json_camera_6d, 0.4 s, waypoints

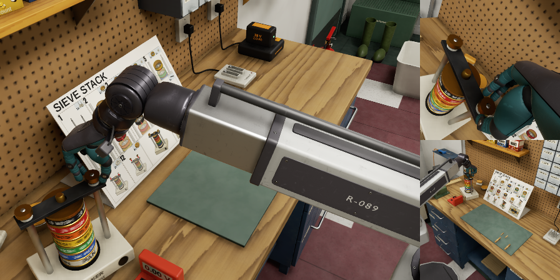R -231 67 787, 1 76 64, -96 -17 23, 32, tips 15 24 122, 24 70 123, 6 71 123, -9 30 74, -17 31 65. Base. Camera 794, 0 -77 -64
{"arm": {"position": [-0.231, 0.067, 0.787], "rotation": [-0.286, 0.621, -0.730, -0.958, -0.174, 0.227], "gripper": 0.032, "thumb": [0.015, 0.024, 0.122], "index": [0.024, 0.070, 0.123], "middle": [0.006, 0.071, 0.123], "ring": [-0.009, 0.030, 0.074], "little": [-0.017, 0.031, 0.065]}, "base": [0.000, 0.000, 0.000]}

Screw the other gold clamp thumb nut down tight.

{"arm": {"position": [-0.231, 0.067, 0.787], "rotation": [0.379, 0.588, -0.714, -0.925, 0.242, -0.292], "gripper": 0.022, "thumb": [0.015, 0.030, 0.122], "index": [0.024, 0.065, 0.123], "middle": [0.006, 0.065, 0.123], "ring": [-0.009, 0.031, 0.078], "little": [-0.018, 0.033, 0.071]}, "base": [0.000, 0.000, 0.000]}
